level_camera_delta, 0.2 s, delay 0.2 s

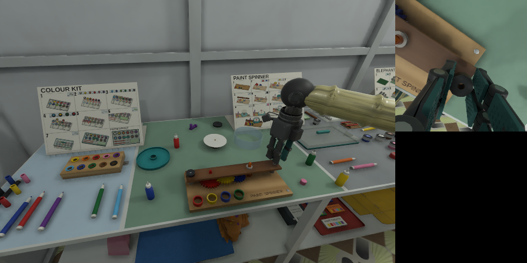R 287 406 475, -1 100 0, 89 1 46, 26. Base. Camera 1305, 0 54 84, 100 0 0

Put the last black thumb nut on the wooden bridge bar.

R499509499501500499474 B500500500
